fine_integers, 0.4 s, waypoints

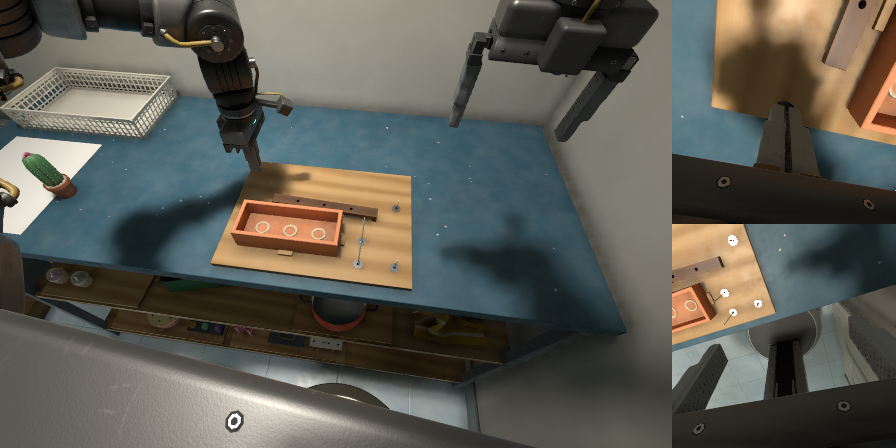R 457 -116 329, 0 0 -100, 0 -100 0, 110. L 559 297 89, 0 0 -100, -100 -9 0, 2. Camera 121 16 540, 57 13 -81, 22 -98 0
45677,-11572,32871,-31414,-1,12,11000,55917,29682,8851,-23182,21162,-50,218

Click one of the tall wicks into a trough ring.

45680,-11538,32860,-31415,-2,1,11000,45366,25317,9376,-23206,21178,-1,0
